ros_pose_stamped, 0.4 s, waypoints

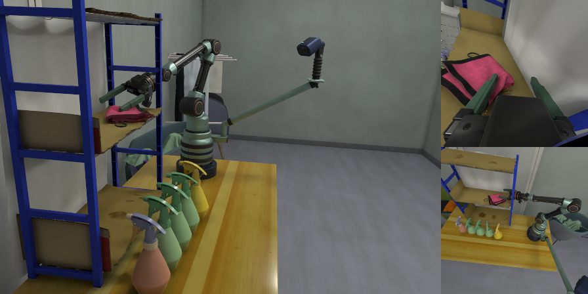R 386 -190 356, 85 -42 -33, -36 -91 22, 74. Camera 1427 287 570, -95 -12 -30, -14 99 4
pose: {position: {x: 0.3862, y: -0.1898, z: 0.3560}, orientation: {x: 0.810, y: -0.088, z: 0.545, w: 0.198}}
gripper: {position: 0.0739}

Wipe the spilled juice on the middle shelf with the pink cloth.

pose: {position: {x: 0.3714, y: -0.1921, z: 0.3533}, orientation: {x: 0.819, y: -0.113, z: 0.530, w: 0.188}}
gripper: {position: 0.0633}
